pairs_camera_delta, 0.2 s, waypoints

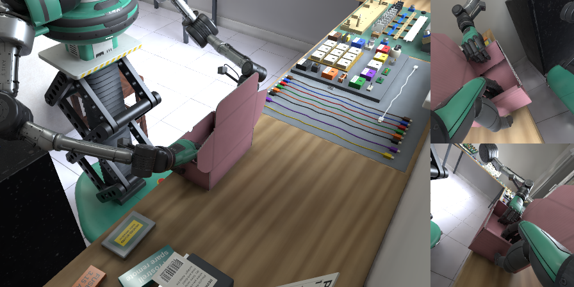R -81 61 1021, 18 54 82, 57 -74 36, 32, tips 16 28 123, 21 73 125, 4 77 125, -12 76 122, -27 77 110. L 35 -27 1169, -9 73 68, 52 -55 66, 49, tips 15 -15 124, 21 -80 126, 4 -78 124, -13 -79 121, -28 -82 110. Base. Camera 1535, 2 -74 -67

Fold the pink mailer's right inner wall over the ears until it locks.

R: position x=-1 y=+12 z=+6 rotation rx=-4.1 ry=-2.3 rz=+2.4 grip=+1 thumb thumb_x=+0 thumb_y=-1 thumb_z=+1 index index_x=+0 index_y=-4 index_z=+0 middle middle_x=+0 middle_y=-2 middle_z=+0 ring ring_x=+0 ring_y=-6 ring_z=+0 little little_x=+0 little_y=-6 little_z=+0 | L: position x=-1 y=+10 z=+9 rotation rx=+1.9 ry=+0.0 rz=+0.1 grip=+11 thumb thumb_x=+0 thumb_y=+1 thumb_z=+0 index index_x=+0 index_y=+0 index_z=+0 middle middle_x=-2 middle_y=-22 middle_z=+4 ring ring_x=+0 ring_y=+0 ring_z=+0 little little_x=+0 little_y=+0 little_z=+0 | base forward=+0 left=+0 turn_left=+0.0
